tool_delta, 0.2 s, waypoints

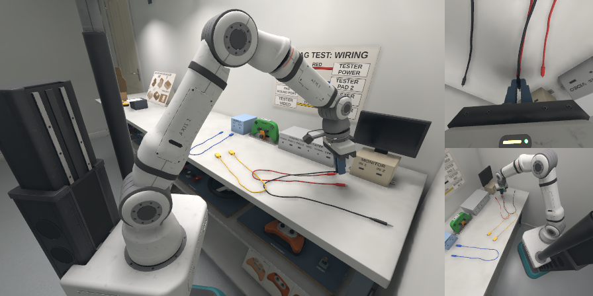R 391 365 582, 30 95 1, -2 0 100, 7. Base. Camera 434, -1 43 90, 100 2 0

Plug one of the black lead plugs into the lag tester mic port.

R532554493490501469493 B500500500
